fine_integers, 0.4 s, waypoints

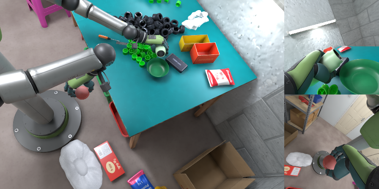R 476 83 226, 0 0 -100, -69 -72 0, 45, tips 14 18 124, 21 79 125, 5 78 126, -12 71 122, -28 73 109. L 640 557 60, 62 4 -78, -66 -51 -55, 5, tips 16 -33 122, 22 -59 123, 4 -47 121, -12 -51 119, -28 -65 108. Camera 782 -126 953, -12 41 -91, 86 49 10
47639,8334,22615,-29133,11733,-48,4502,1391,1820,12400,2128,7867,12540,479,7776,12623,-1243,7055,12185,-2776,7259,10936,63997,55734,6039,-23238,13085,-7766,485,1604,-3299,12156,2160,-5901,12318,405,-4668,12123,-1233,-5105,11944,-2779,-6540,10805

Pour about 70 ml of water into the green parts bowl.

47624,8327,22629,-29131,11732,-48,3008,1792,5620,11100,2035,5341,11930,533,6184,12185,-1245,7049,12188,-2769,7244,10936,63851,55886,5513,-22914,13285,-6866,0,1837,-5810,11255,2051,-4899,11979,413,-4676,12186,-1202,-4933,11855,-2792,-6378,10798
